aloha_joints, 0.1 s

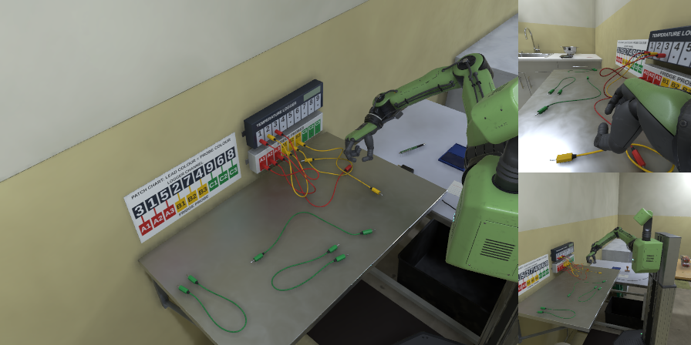R joints -33 106 95 52 106, 425 -323 86, -17 57 -80, 78 58 24, 9, tips 18 29 106, 17 65 108, 6 43 74, -10 40 66. Torso joints 659. Base. Camera 213 813 1030, 35 -68 -65, -92 -39 -8
[-0.582, 1.854, 1.651, 0.906, 1.858, 0.10, 0.018, 0.029, 0.106, 0.017, 0.065, 0.108, 0.006, 0.043, 0.074, -0.010, 0.040, 0.066, 0.659, 0.000, 0.000, 0.000]

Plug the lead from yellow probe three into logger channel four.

[-0.657, 2.036, 1.619, 0.999, 1.770, 0.10, 0.018, 0.029, 0.106, 0.017, 0.065, 0.107, 0.006, 0.043, 0.074, -0.010, 0.040, 0.066, 0.659, 0.000, 0.000, 0.000]
